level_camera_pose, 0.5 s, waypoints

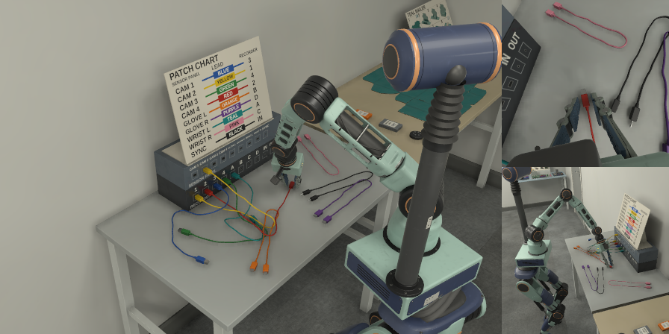R 148 1121 1543, 15 87 48, 95 0 -30, 28. Base. Camera 1149, 0 57 82, 100 0 0
R537780636515587548595500470028 B500500500

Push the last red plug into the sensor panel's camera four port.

R537781636515587547595500470018
